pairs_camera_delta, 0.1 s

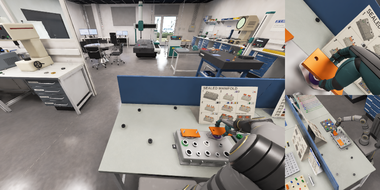R 476 215 579, 0 81 59, 6 -59 80, 47, tips 13 8 104, 20 68 105, 6 68 105. Base. Camera 638, 0 -81 -59

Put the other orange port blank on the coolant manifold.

position x=+0 y=+2 z=+4 rotation rx=+0.0 ry=+0.6 rz=-0.8 grip=-15 thumb thumb_x=+1 thumb_y=+18 thumb_z=-2 index index_x=-1 index_y=-7 index_z=-1 middle middle_x=+0 middle_y=-9 middle_z=-2 | base forward=+0 left=+0 turn_left=+0.0
